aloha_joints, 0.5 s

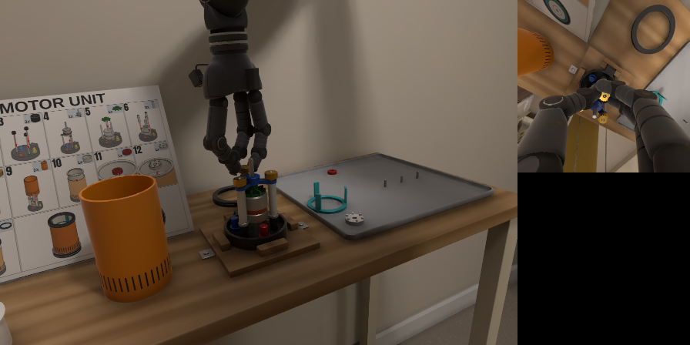R joints 92 26 -115 119 -68 -10 -98, 586 -60 138, 0 0 -100, 15 -99 0, 0, tips 0 -15 174, 15 -4 171, -15 18 178. Torso joints 917. Base. Camera 163 308 307, 68 -66 -32, -71 -70 -7
[1.604, 0.454, -2.011, 2.071, -1.182, -0.175, -1.718, 0.00, 0.000, -0.015, 0.174, 0.015, -0.004, 0.171, -0.015, 0.018, 0.178, 0.917, 0.000, 0.000, 0.000]

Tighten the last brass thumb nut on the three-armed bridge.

[1.545, 0.483, -1.951, 2.067, -1.240, -0.200, -0.814, 0.00, 0.000, -0.008, 0.173, 0.015, 0.002, 0.175, -0.015, 0.006, 0.174, 0.923, 0.000, 0.000, 0.000]
